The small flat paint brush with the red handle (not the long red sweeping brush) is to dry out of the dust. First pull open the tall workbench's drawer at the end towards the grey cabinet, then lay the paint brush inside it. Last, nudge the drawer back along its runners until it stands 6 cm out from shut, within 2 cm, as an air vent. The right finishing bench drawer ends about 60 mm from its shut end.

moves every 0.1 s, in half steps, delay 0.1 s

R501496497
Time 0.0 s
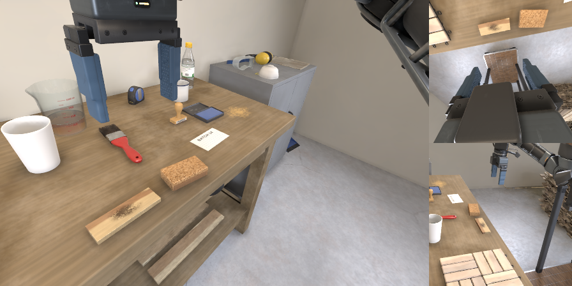C534 R478534318500600500564500577094e564490337

R507502503499500506500
R516508514496502512500
R528516525491504520500
R537524533489506528496
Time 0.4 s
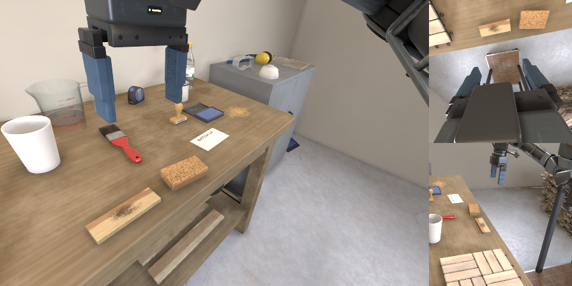C534 R481536321492600497565507576094e571496336

R543530539487508532500
R544532541486508535495
R544532541486508535500e594604458
R545534538489508535495
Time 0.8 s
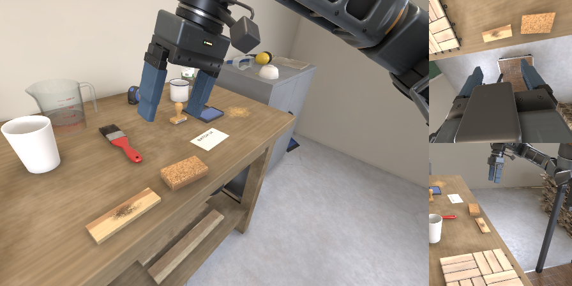C534 R490543329468594488564531570085e592518330

R543536539489508535500
R542538537488508534495
R542540537488510534500
R541542536491510534495
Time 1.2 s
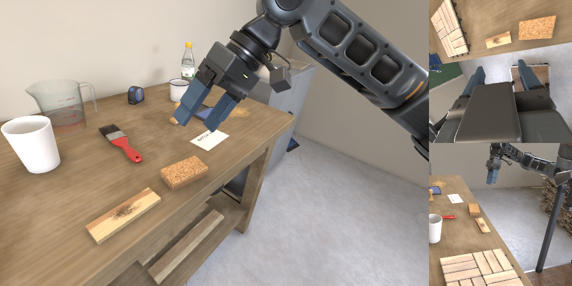C534 R498551338445582483558552563075e605542318

R541544536491512534500e531604426
R540546534490512532495
R541548531491512534500
R540548529491512534496
